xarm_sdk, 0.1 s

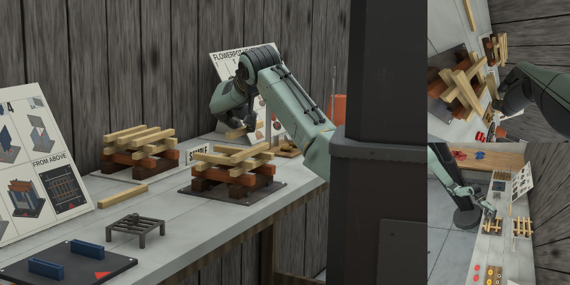R 553 417 149, 72 -19 -67, 26 97 0, 2, tips 19 40 148, 22 69 150, 8 54 76, -13 51 67. Base. Camera -994 29 488, 93 28 -23, 29 -96 0
arm.set_servo_cartesian([552.7, 417.3, 148.9, 179.7, 48.2, 165.0])
arm.set_gripper_position(18)
arm.move_thumb(19.2, 39.9, 147.8)
arm.move_index(21.5, 68.9, 150.0)
arm.move_middle(8.4, 53.9, 75.6)
arm.move_ring(-13.3, 51.2, 67.4)
base.move(0.0, 0.0, 0.0)

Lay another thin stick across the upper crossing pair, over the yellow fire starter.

arm.set_servo_cartesian([533.2, 434.9, 141.6, 179.8, 48.0, 164.9])
arm.set_gripper_position(4)
arm.move_thumb(22.1, 57.3, 141.9)
arm.move_index(24.6, 50.0, 143.0)
arm.move_middle(8.3, 54.0, 75.6)
arm.move_ring(-13.3, 50.7, 67.7)
base.move(0.1, 0.0, 0.0)
